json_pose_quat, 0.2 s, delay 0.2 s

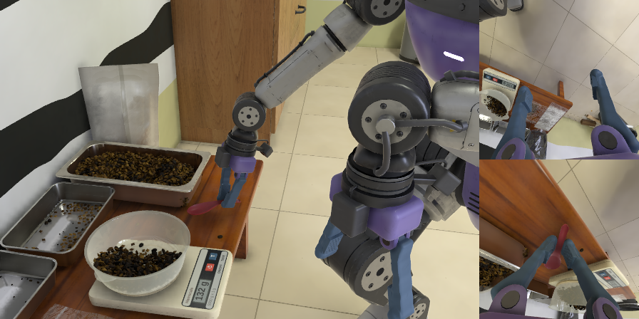R 251 -442 48, 26 -4 -96, 16 99 0, 10. L 353 26 258, 0 0 -100, 0 100 0, 100. Camera 674 275 636, -46 -73 -51, -84 54 -1
{"right": {"position": [0.251, -0.442, 0.048], "rotation": [0.133, 0.078, 0.988, -0.012], "gripper": 0.010}, "left": {"position": [0.353, 0.026, 0.258], "rotation": [0.000, 0.000, -1.000, 0.000], "gripper": 0.100}}

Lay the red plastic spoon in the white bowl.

{"right": {"position": [0.276, -0.431, 0.109], "rotation": [0.140, 0.081, 0.987, -0.014], "gripper": 0.007}, "left": {"position": [0.352, 0.026, 0.258]}}
